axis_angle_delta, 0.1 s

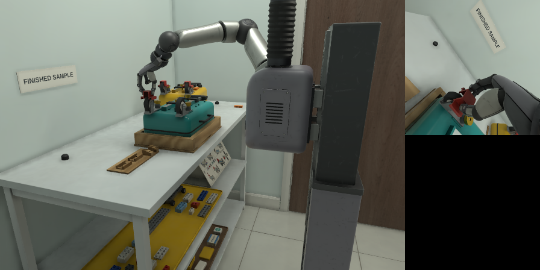R 532 -158 968, 1 -10 -99, 100 -2 1, 21, tips 14 22 104, 20 55 105, 5 55 105, -9 36 47. Base. Camera -31 799 1153, 33 -89 -31, -94 -34 -1

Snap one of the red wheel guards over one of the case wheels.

position: 0.0 0.0 -0.4; gripper: 0.6; thumb: 0.2 1.9 -0.6; index: -0.1 -1.0 -0.3; middle: -0.1 -0.8 -0.4; ring: 0.0 0.0 0.0
base: 0.0 0.0 0.0
